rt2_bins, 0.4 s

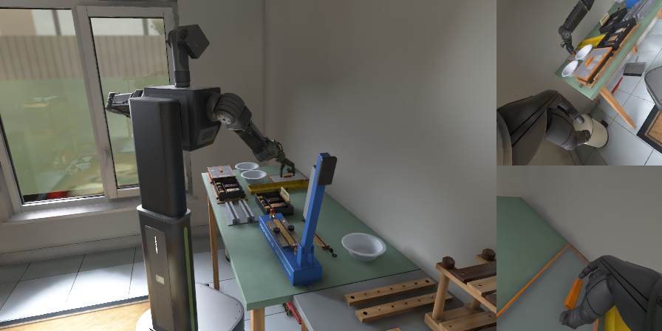R 655 -211 22, 0 0 -100, 72 -70 0, 41, tips 13 3 104, 13 76 105, 5 36 62, -8 34 55, -18 33 50. L 424 442 140, -1 0 -100, -50 86 0, 5, tips 12 -26 104, 13 -52 106, 5 -36 63, -9 -34 55, -18 -33 50. Base. Camera -903 -905 652, 81 50 -32, 52 -86 -2

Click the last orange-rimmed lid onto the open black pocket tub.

0 129 128 128 128 128 128 124 128 128 128 128 128 128 128 128 128 128 128 128 128 128 128 128 128 128 128 128 128 238 128 128 128 128 128 128 128 128 128 128 128 128 128 128 128 128 128 128
